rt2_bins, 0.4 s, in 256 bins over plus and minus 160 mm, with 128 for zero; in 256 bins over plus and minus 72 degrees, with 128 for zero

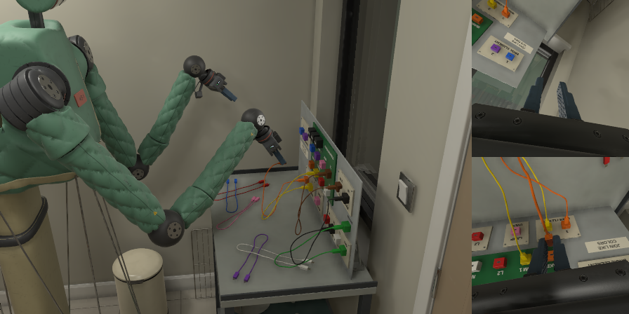R 821 121 203, 53 8 -84, -14 99 0, 11. L 663 403 367, 72 8 -69, -30 93 -20, 24. Base. Camera 501 -1434 983, 8 90 -44, 99 -10 -2

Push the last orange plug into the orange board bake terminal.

0 174 131 117 127 128 117 255 129 128 128 128 128 128 198 128 128 128
